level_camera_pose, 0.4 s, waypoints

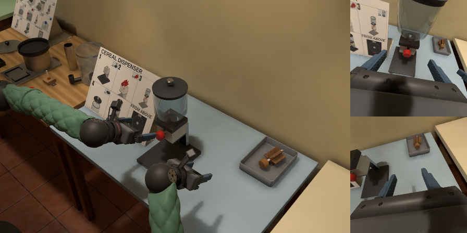R 59 912 789, 55 56 61, 74 0 -67, 66. L -139 859 942, 58 50 64, 74 0 -67, 110. Base. Camera 1117, -1 65 76, 100 2 0
R515728447555556561574500433066 L465715485558550564574500433110 B500500500

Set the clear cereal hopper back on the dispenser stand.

done
